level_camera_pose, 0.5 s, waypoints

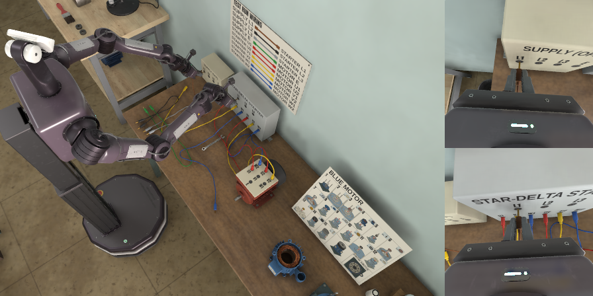R 49 1359 1029, 48 81 35, 60 0 -80, 11. L -131 1436 1276, 50 79 36, 59 0 -81, 11. Base. Camera 1520, 0 87 49, 100 0 0
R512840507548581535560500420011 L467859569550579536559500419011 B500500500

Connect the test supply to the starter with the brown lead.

R514840508548581535560500420000 L469859570550579536559500419000
